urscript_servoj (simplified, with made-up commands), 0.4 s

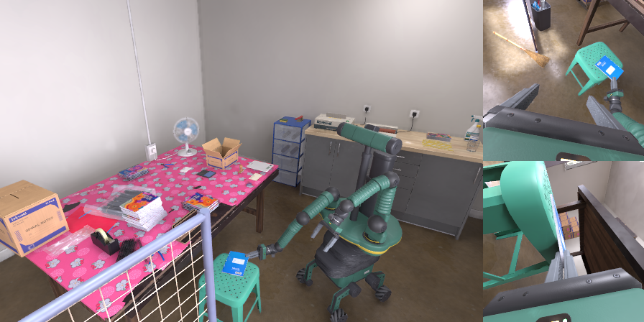R joints -11 103 -23 63 20 -70 -74, 747 -246 453, 100 -6 0, 0 0 100, 6. L joints -2 -9 3 126 1 27 -1, 488 163 812, 57 -4 -82, -8 -100 0, 110. Torso joints 326. Base. Camera 1397 1041 1865, -39 -82 -41, -90 43 0
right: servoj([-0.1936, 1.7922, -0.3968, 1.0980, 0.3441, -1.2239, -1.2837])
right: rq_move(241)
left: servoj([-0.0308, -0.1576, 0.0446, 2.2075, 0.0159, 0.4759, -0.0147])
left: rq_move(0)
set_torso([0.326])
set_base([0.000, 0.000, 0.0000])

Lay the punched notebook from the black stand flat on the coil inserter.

right: servoj([-0.2082, 1.7452, -0.4000, 1.1670, 0.3366, -1.2403, -1.2687])
right: rq_move(255)
left: servoj([-0.0309, -0.1591, 0.0442, 2.2086, 0.0164, 0.4759, -0.0153])
set_base([0.000, 0.000, 0.0001])
